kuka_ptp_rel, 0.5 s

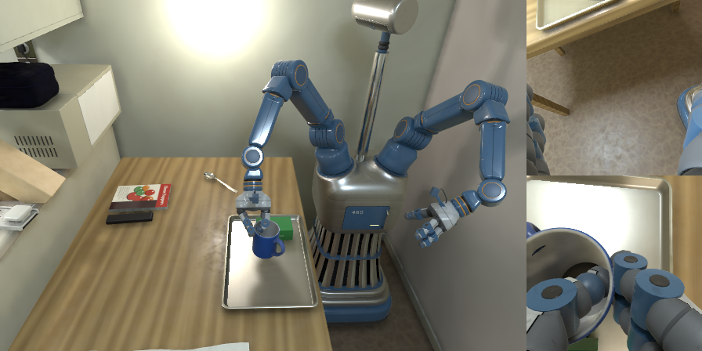R joints 34 16 -7 107 47 21 2, 482 -474 121, 65 2 -76, 3 -100 0, 0, tips 0 -12 116, 15 5 118, -15 7 119. L joints -5 37 -8 99 48 58 -49, 494 19 139, -2 -81 -58, -96 18 -22, 115, tips 0 72 116, 15 -71 117, -15 -71 117. Torso joints 37. Camera 1251 -489 833, -83 4 -56, 4 100 2

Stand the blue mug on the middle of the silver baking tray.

R: PTP_REL {A1 1.05, A2 -0.43, A3 0.91, A4 0.91, A5 1.36, A6 0.27, A7 -2.11}
R: SET_thumb({thumb_x 0.0, thumb_y 1.0, thumb_z -1.2})
L: PTP_REL {A1 -0.01, A2 -0.05, A3 0.01, A4 0.07, A5 0.01, A6 -0.03, A7 -0.02}
